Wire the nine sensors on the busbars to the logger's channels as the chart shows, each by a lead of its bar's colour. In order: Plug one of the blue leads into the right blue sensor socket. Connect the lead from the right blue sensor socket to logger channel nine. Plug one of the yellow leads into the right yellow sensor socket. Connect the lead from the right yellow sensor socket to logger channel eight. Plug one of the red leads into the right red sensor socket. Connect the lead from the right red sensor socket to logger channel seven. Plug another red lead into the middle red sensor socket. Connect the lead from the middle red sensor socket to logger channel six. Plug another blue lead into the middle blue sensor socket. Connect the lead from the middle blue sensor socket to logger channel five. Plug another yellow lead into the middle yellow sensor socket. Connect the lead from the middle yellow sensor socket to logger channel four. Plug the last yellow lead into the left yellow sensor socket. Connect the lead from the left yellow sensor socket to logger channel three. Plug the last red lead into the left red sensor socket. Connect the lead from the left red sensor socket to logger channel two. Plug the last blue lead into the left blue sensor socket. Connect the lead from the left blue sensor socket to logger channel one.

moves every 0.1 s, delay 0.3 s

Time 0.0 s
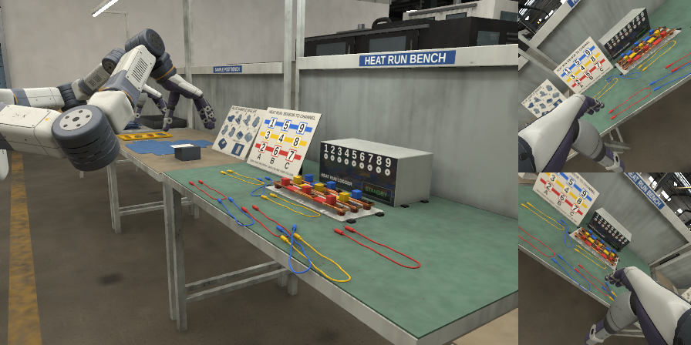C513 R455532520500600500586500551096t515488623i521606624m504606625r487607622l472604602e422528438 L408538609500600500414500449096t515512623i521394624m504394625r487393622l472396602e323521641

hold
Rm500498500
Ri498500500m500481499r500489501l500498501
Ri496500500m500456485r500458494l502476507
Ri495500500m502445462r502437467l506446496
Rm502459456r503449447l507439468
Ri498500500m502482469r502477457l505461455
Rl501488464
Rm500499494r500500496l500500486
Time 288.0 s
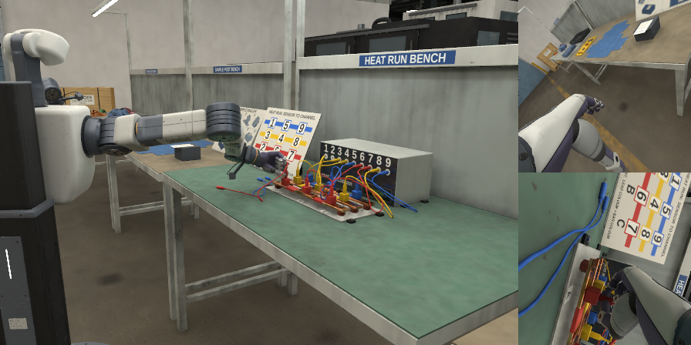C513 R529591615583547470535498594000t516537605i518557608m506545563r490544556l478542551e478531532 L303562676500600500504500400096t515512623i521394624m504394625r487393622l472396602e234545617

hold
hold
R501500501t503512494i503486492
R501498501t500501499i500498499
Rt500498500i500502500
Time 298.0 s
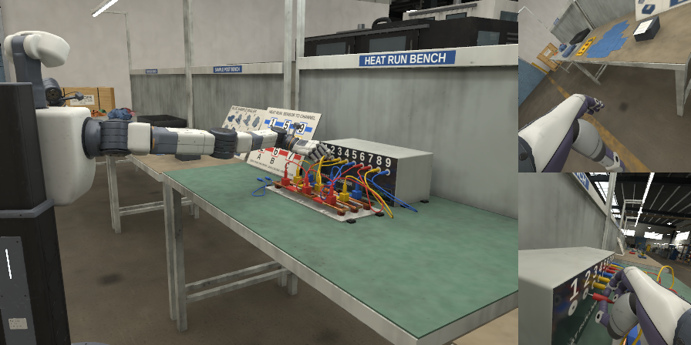C513 R568582635569573497547453425001t519535606i519557608m507545565r490542558l479540553e470556591 L303562676500600500504500400096t515512623i521394624m504394625r487393622l472396602e235545617

R500498503
R500498502t500504499i500495498m500500499r499501499l500501499
R500499503t501505498i501494497
Rt501506498i501493497m500500498r500501498l500501498
Rt501507497i501493496
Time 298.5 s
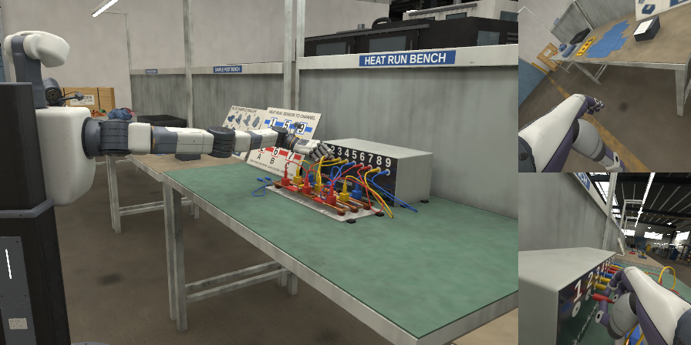C513 R569581636569573497547453425001t518535606i519557608m507545565r490542558l479541553e469555594 L303562676500600500504500400096t515512623i521394624m504394625r487393622l472396602e235545617

Rt501508497i501492496
Ri502492495
Rt502508496
R501501501501499498500t502514492i503486491m500500501r500500501l500500501
R503502503503497495500t503522486i504479485
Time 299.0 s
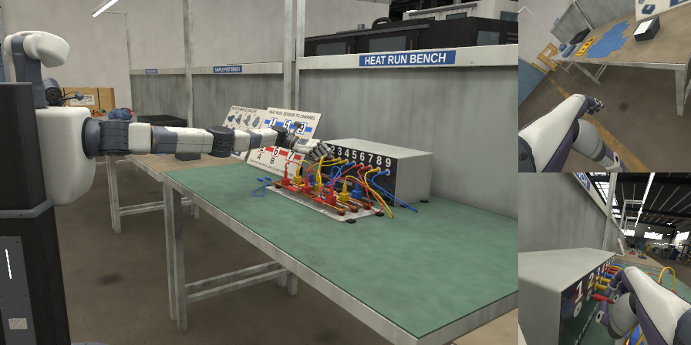C513 R569581636569573497546453425000t518536606i518557608m507545563r490543556l478542551e468555595 L303562676500600500504500400096t515512623i521394624m504394625r487393622l472396602e235545617

R504503504504495493500t504524484i505478483
R504502505505494492500t503524484r499500499l501500500
R503502504505495494500i505477482m500500499
R504501505504497498500
R504502506504499501500l500500499
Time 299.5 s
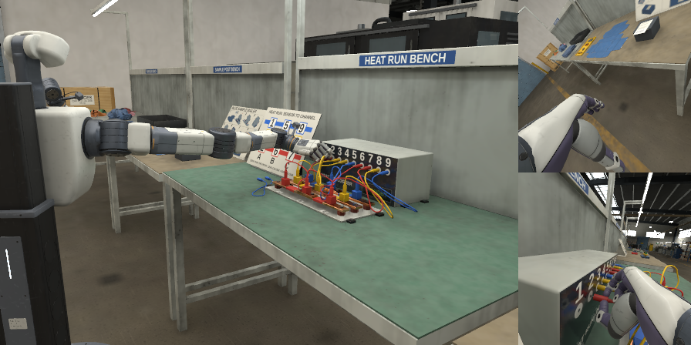C513 R570581637574567503546453425000t518536606i518557608m507545564r490543557l478542552e471557589 L303562676500600500504500400096t515512623i521394624m504394625r487393622l472396602e235545617

R504502506504499503500
R504503506505499504500
R504502505506499504500
R504502505506499504500
R504503505506499503500
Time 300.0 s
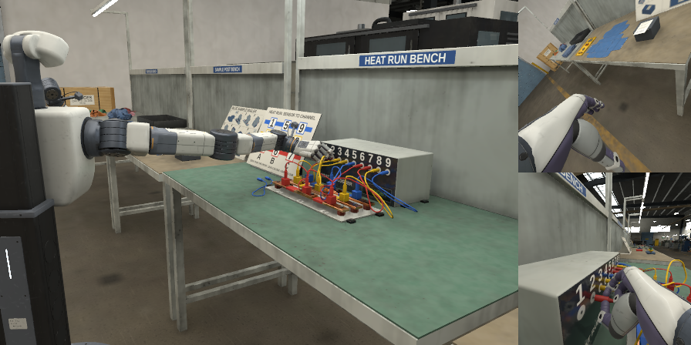C513 R571580638575566510547458423000t515537606i518558609m507545563r489543556l478542551e472556588 L303562676500600500504500400096t515512623i521394624m504394625r487393622l472396602e235545617

R504503505505499503500
R504503505504499503500
R504503505503499502500
R504503506502499501500
R504503506501499501500
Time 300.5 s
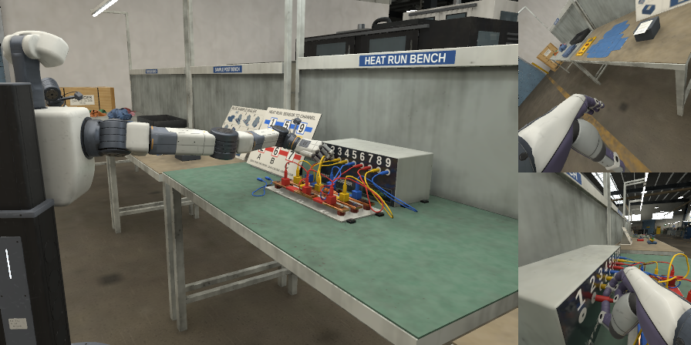C513 R571580638571568516549468419000t514537605i518558609m507545563r489543556l478542551e472555587 L303562675500600500504500400096t515512623i521394624m504394625r487393622l472396602e235545617

R504503505
hold
hold
hold
R502502504
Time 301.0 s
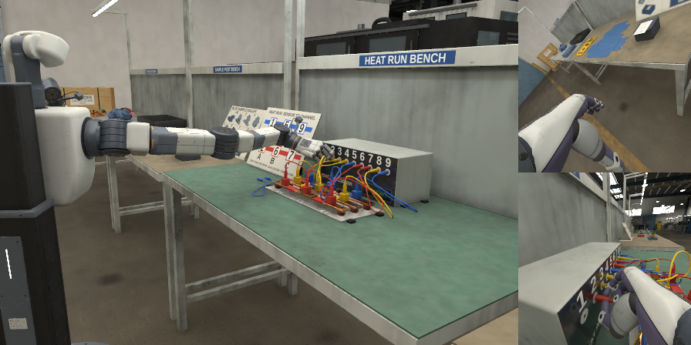C513 R572581638570569518550471418000t515537605i518558609m507545563r489543556l478542551e472555587 L303562676500600500504500400096t515512623i521394624m504394625r487393622l472396602e235545617

R503502505499499500500
R504503505498499499500
R505503506496499498500
R505503505496499498500
R504503505497499498500
hold
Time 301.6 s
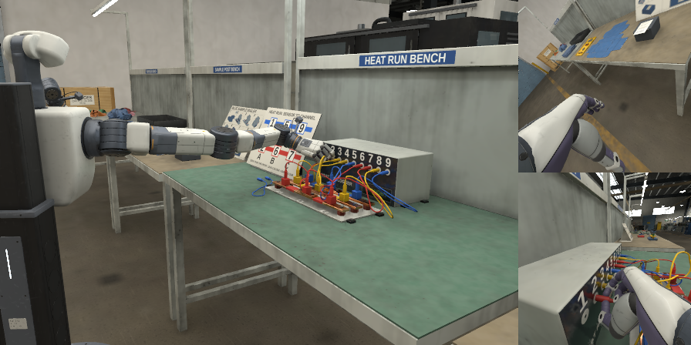C513 R572581638571569517549469419000t515537605i518558609m507545563r489543556l478542551e471556589 L303562675500600500504500400096t515512623i521394624m504394625r487393622l472396602e235545617

hold
hold
R500503500t506521487i505478484m500500501r500500501l500500501
R499503500t505511494i503487491m500499505r500499504l500500503
R499502500t503499500i500499497m499501507r501498509l501498506
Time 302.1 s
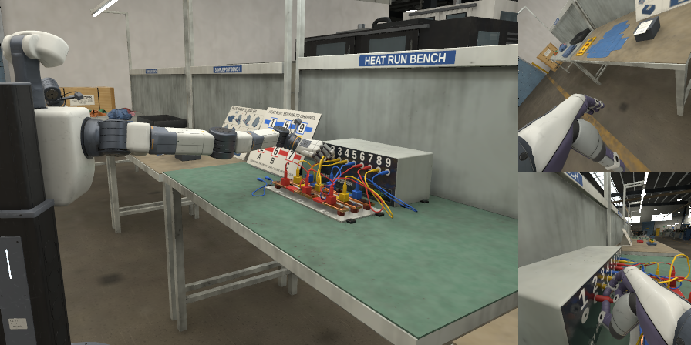C513 R572580639572567514548465420000t514537605i518558609m507545563r489543556l478542551e471556590 L303562675500600500504500400096t515512623i521394624m504394625r487393622l472396602e235545617

Rt503495501i500504499m499499509r500499506l501498507
Rt502494502i500505499m500498505r500499504l501499503
R498499500t501494501m500499504r500500504l500500502
R487488500499497501500t500498500m500500502r500500504l500500501
R474478500499494502500i499500500r500500505
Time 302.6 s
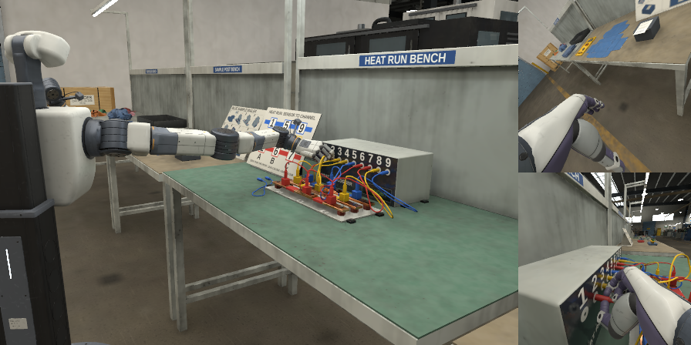C513 R571581639572568515549465420003t517535606i518561608m506544571r490541563l478540557e472556587 L303562676500600500504500400096t515512623i521394624m504394625r487393622l472396602e235545617

R463476503498487504500i500499500r500500502
R456482507497480506500r500500499l501499501
R453488510496474508500i500499500
R452494511496471509500
R454497512496470510500
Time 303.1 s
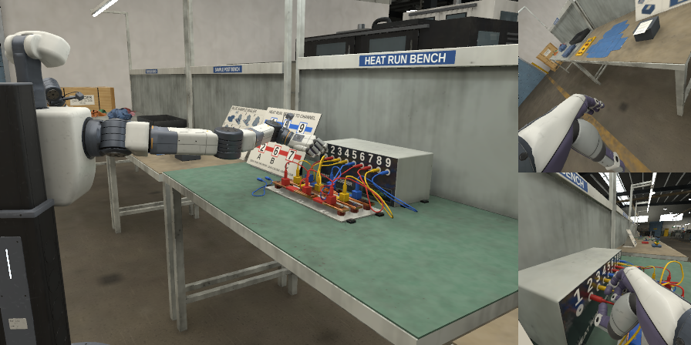C513 R560573640567571522560466428007t518531606i518563608m506543574r490540568l478540559e479551569 L303562676500600500504500400096t515512623i521394624m504394625r487393622l472396602e235545617

R456499512496470510500
R457501512496470510500
R458504511496469510500
R460509511496469510500e498491476
R461514511496470510500
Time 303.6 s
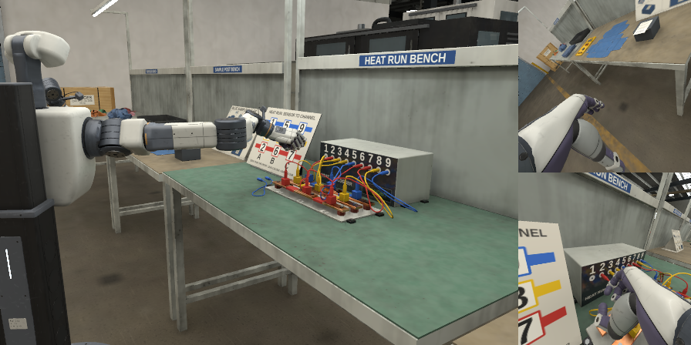C513 R535571647539581544591473469007t518531606i518562608m506543574r490540566l479539559e481540549 L303562676500600500504500400096t515512623i521394624m504394625r487393622l472396602e235545617

R463523511497470510500
R466532510497470509500
R470538509497472508500
R474540508497475508500
R482537506498482506500
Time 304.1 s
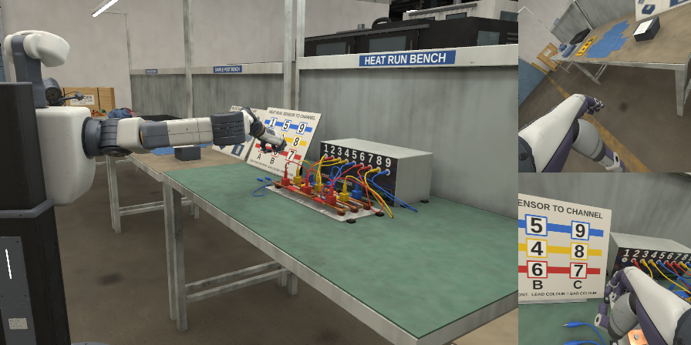C513 R516577652503587548598487516007t518531606i518562608m506543574r490540566l479539559e480537541 L303562676500600500504500400096t515512623i521394624m504394625r487393622l472396602e235545617

R490533504498488504500
R496522501
hold
hold
hold
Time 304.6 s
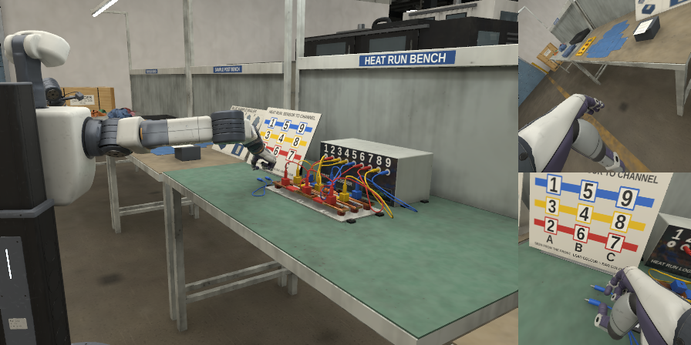C513 R503597655476589540585500552007t518531606i518562608m506543574r490540566l479539559e480537543 L303562676500600500504500400096t515512623i521394624m504394625r487393622l472396602e235545617

hold
R501507508500499500500
R502515514500498500500
R502520514500498500500
R502520510
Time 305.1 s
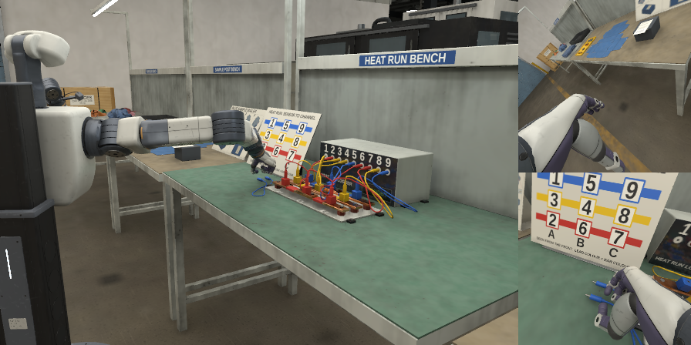C513 R503599655475588540585500553007t518531606i518562608m506543574r490540566l479539559e480537544 L303562676500600500504500400096t515512623i521394624m504394625r487393622l472396602e235545617

R501517505500499500500
R500513502
R500507500
R500503500
hold
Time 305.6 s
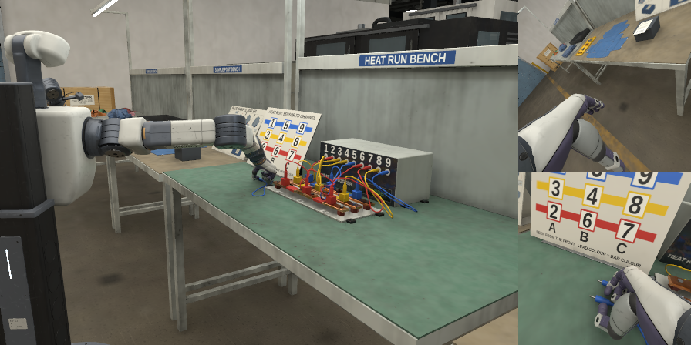C513 R504607660474588539584500555007t518531606i518562608m506543574r490540566l479539559e481541550 L303562676500600500504500400096t515512623i521394624m504394625r487393622l472396602e235545617

hold
Rt500505500i501495500
hold
hold
Rt499498500i499500500
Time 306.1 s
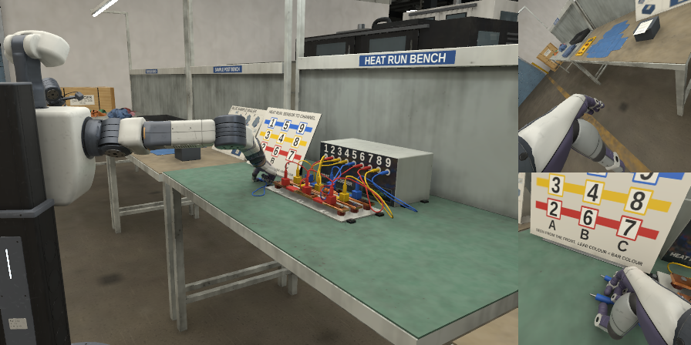C513 R503609660474588539583500555006t518531606i518562608m506543574r490540566l479539559e481541550 L303562676500600500504500400096t515512623i521394624m504394625r487393622l472396602e235545617

Rt499500499i500498499m500500499r500500499
Rt500503498i501495498m500500497r500500497l500500498
Ri501495498l501500497
Rt500505498i501495498m500500497r500500497
R500501501t500504499m500500497r500500497l501501497
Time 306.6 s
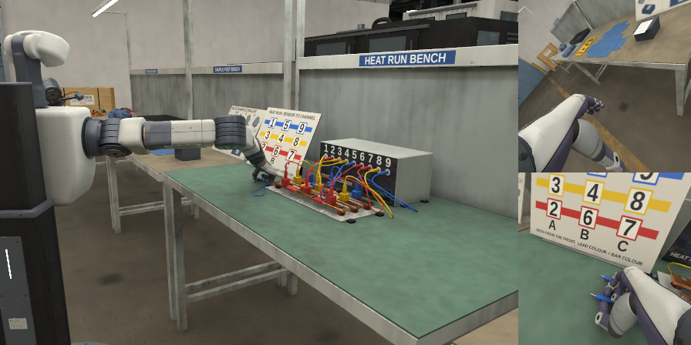C513 R504609660474588539583500555002t518534606i518558607m506543573r490540566l479539559e481541550 L303562676500600500504500400096t515512623i521394624m504394625r487393622l472396602e235545617

Rt500502500i500498500m500500497r500500497
Rt500502499i500497499m500500497r500500497l500500498
R501498500499500499500t500503499m500500497r500500497l500500498
R506483497496500497500t500504498i500496498m500500497
R512467493492500495500r500501498l500501498
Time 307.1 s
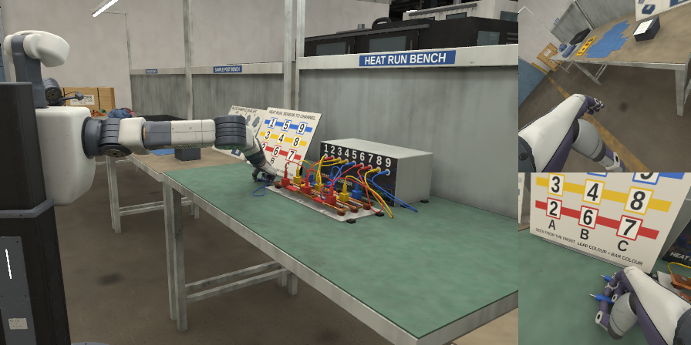C513 R504609660474588539583500555000t518535606i519557607m506543568r490540561l479540555e481541550 L303562676500600500504500400096t515512623i521394624m504394625r487393622l472396602e235545617

R520463488484500490500t500503499i500497499m500501498
R526469484476501485500t500501499i500498499m500501500r499502499l500501500
R529477483471501483500m500501501r499501500
R529482483470501482500t500502499l500500501
R527486484470501482500t500503499i500497498
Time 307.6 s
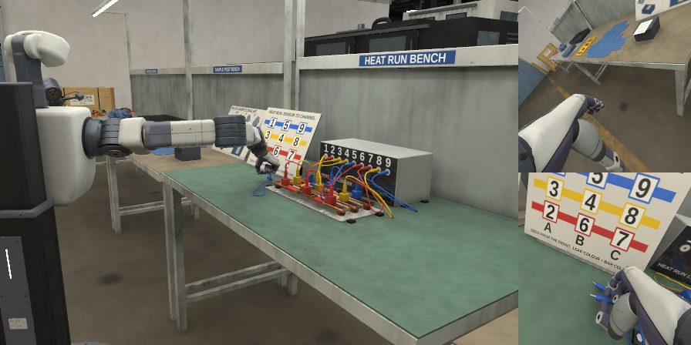C513 R510597656484596524584500555001t518535606i518557608m506544564r490541558l479540552e481541551 L303562676500600500504500400096t515512623i521394624m504394625r487393622l472396602e235545617

R527486484470501481500i501496498m500500499
R526487485470501481500t501504498r500501499l500501499
R526488485470501481500t501505498i501495498m500501498r500501498l500501498
R527487485470501481500
R529487484471500482500t500506498
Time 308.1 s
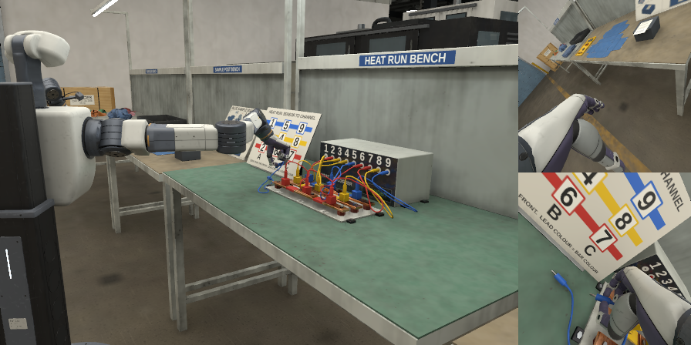C513 R526589645515595473585501553001t518535606i519557607m506544565r490542558l478541553e480548566 L303562676500600500504500400096t515512623i521394624m504394625r487393622l472396602e235545617

R530489482472500482500i501495498m500500499
R529492482475500484500
R524502485481500488500
R518510490488500492500
R510510495t500504498r500501499
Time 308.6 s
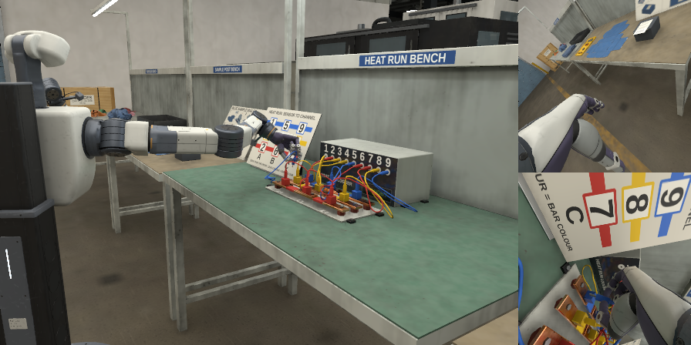C513 R541581635540562432586501551001t518535606i519557608m506545563r490543557l478542551e476553577 L303562676500600500504500400096t515512623i521394624m504394625r487393622l472396602e235545617

Rt500502499i500497498m500500501r500501500
Ri500498499m500499502r500499502l501499501
Rm500499503l501499502
Rm500499503r500499503l501499503
Rm500500503
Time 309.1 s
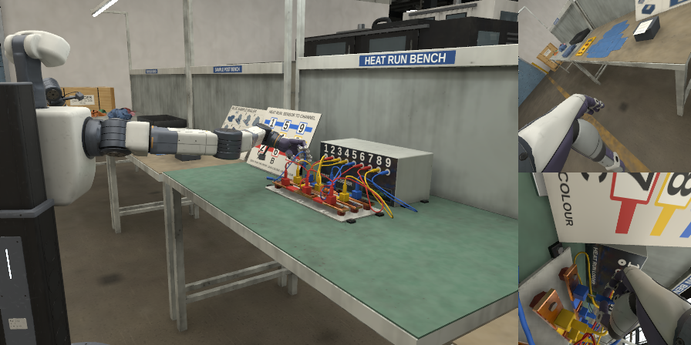C513 R548583632545547424586500551001t517535606i519557608m506545563r490543556l478542551e476554579 L303562676500600500504500400096t515512623i521394624m504394625r487393622l472396602e235545617

hold
hold
R500505499
R501510498
R502513498
